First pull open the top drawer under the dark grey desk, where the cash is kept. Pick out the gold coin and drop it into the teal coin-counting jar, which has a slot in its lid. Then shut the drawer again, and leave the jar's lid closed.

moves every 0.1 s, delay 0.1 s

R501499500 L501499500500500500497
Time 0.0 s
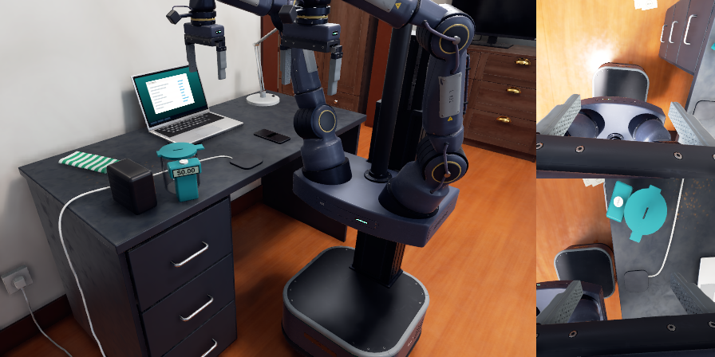C529 R458566516500600500425500566110e516531563 L520557454500600500425500566110e592530463

L499505501501500501500
L494515502503500503491
L488527503505500506500
R502499500 L481539504507500509484
L477545505509500510500
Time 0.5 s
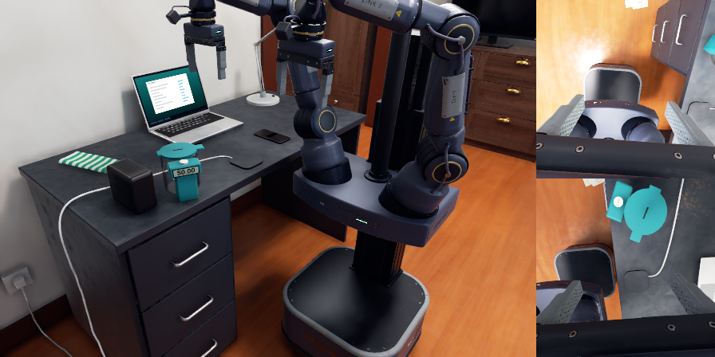C529 R457566516500600500425500566110e516531563 L516567455494600506425492566095e594530462

L476548505509500511494
L475550505509500511500
L476548505509500511494
L475548505510500512500
L475548505510500512493
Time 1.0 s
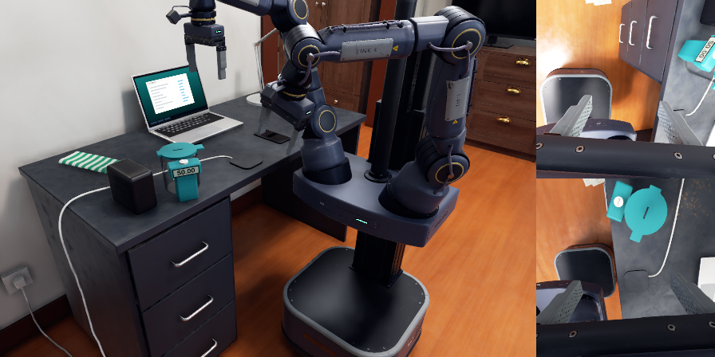C529 R458566516500600500425500566110e516531563 L502593458475594522429467562082e594531457

L476548505509500511500
L476548506509500511494
L476546505509500511500
L476547504509500511493
L476547504509500511500
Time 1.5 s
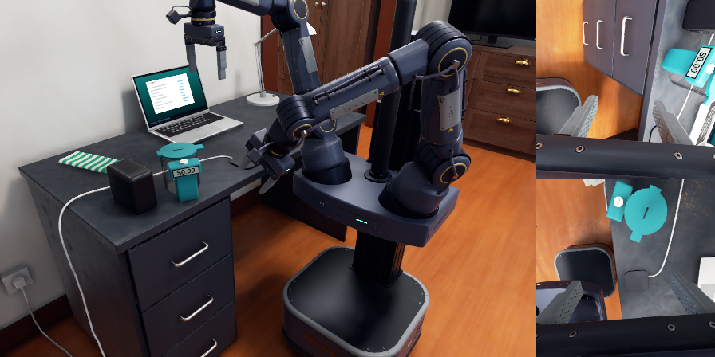C529 R458566516500600500425500566110e516531563 L488620460458582538438443554063e585537448

L476547505509500511494
L475546505509499512500
L476546504510499512493
L476547504510500511500
L476545504509500511494
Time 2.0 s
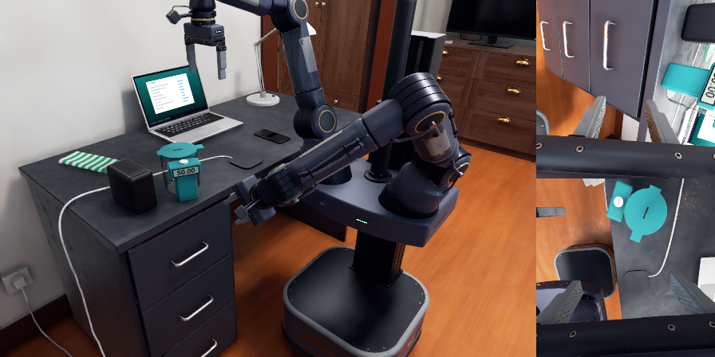C529 R458566516500600500425500566110e516531563 L476643463444566550450425544049e571557428

L475547504509500512500
L476546503509500512493
L476545503509499511500
L476545504510499511495
L478544504509500511500
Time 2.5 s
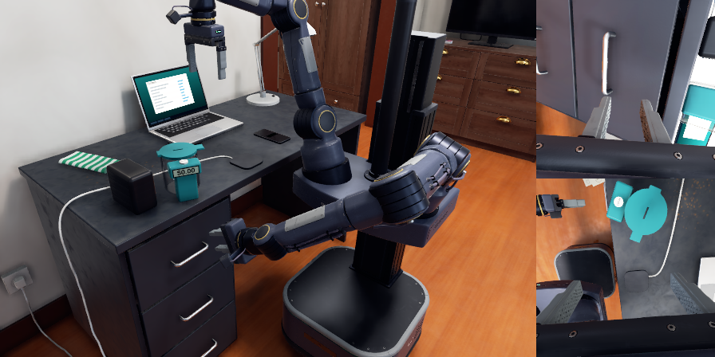C529 R458566516500600500425500566110e516531563 L462669465433545559466411530036e563598411

L480540503508500510500
L485528502506499507500
L492518501503499504500
L497508500502500503500
hold
